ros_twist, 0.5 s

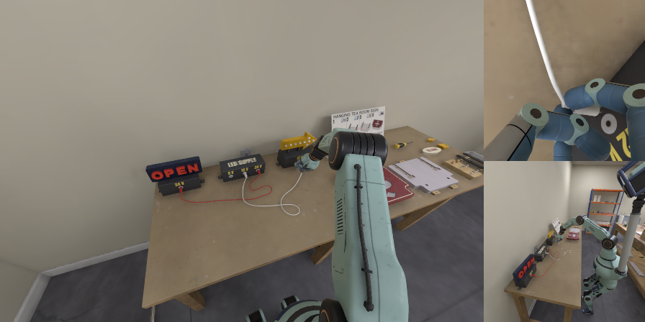R 580 -361 28, 32 -1 -95, 95 -2 32, 16, tips 0 28 100, 9 4 131, -9 4 132. Base. Camera 52 184 709, 70 -23 -67, -31 -95 0

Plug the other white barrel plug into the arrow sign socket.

twist: {linear: {x: 0.033, y: -0.027, z: 0.010}, angular: {x: 0.00, y: 0.00, z: 0.00}}
gripper: {position: 0.001}
thumb: {thumb_x: 0.000, thumb_y: 0.000, thumb_z: 0.000}
index: {index_x: 0.000, index_y: 0.000, index_z: 0.000}
middle: {middle_x: 0.000, middle_y: 0.000, middle_z: 0.000}
cmd_vel: {linear: {x: 0.000, y: 0.000}, angular: {z: 0.000}}
